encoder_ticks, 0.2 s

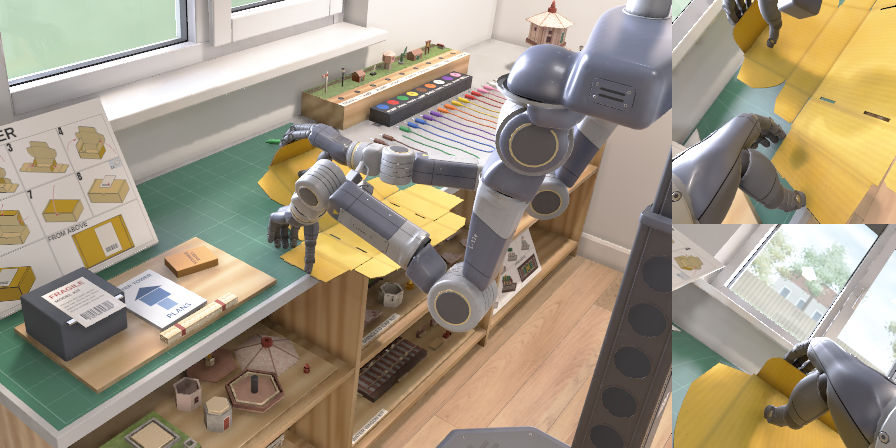R joints -18 25 -15 66 -76 -22 83, 662 31 868, 76 13 -63, 62 10 77, 57, tips 16 10 125, 20 82 125, 4 82 125, -12 81 122, -27 83 109. L joints 24 15 -17 94 24 -77 -33, 497 202 775, -1 1 -100, -88 47 2, 80, tips 14 1 124, 21 -93 125, 4 -94 125, -12 -95 121, -28 -95 107. Torso joints 548. Base. Camera -292 1171 1572, 51 -70 -50, -78 -62 6
1841,2330,1879,2803,1178,1793,2994,57,16,10,125,20,82,125,4,82,125,-12,81,122,-27,83,109,2316,2213,1859,3112,2318,1172,1669,80,14,1,124,21,-93,125,4,-94,125,-12,-95,121,-28,-95,107,548,0,0,2048

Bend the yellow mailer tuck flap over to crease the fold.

1838,2382,1896,2795,1479,1761,2702,38,16,26,123,20,76,125,4,78,124,-12,78,122,-27,80,109,2316,2207,1859,3082,2319,1192,1661,76,17,-9,126,21,-94,126,0,-106,127,-12,-95,121,-27,-95,107,546,0,0,2048
